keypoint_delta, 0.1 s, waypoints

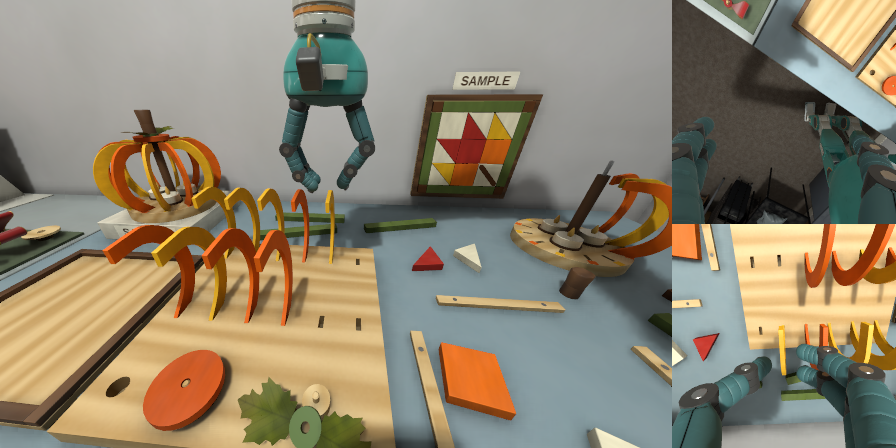R -11 89 294, 1 100 5, -100 0 8, 23, tips 0 -20 145, 12 20 147, -12 20 146. L -417 -83 -76, 0 100 1, 90 0 43, 126, tips 0 75 145, 12 -74 147, -12 -74 147. Base. Head -25 29. Camera 234, 0 48 88, 100 0 0

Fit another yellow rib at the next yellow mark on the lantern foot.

R500515500492500501508500499t500503500i500496500m500495500 L500500501500500499500500499 B500500500 E498500
